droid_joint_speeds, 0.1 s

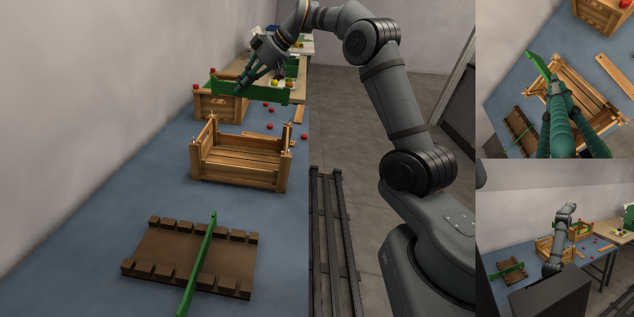R joints 68 -17 36 55 10 73 -74, 578 -504 1070, 63 -7 -77, -10 -100 1, 13. Torso joints 682. Base. Camera 396 342 1361, 17 -81 -56, -97 -22 3

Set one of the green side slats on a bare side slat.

[0.00, 0.01, 0.01, -0.02, 0.00, 0.02, 0.00, 1.00, 0.000, 0.000, -0.149, 0.00]
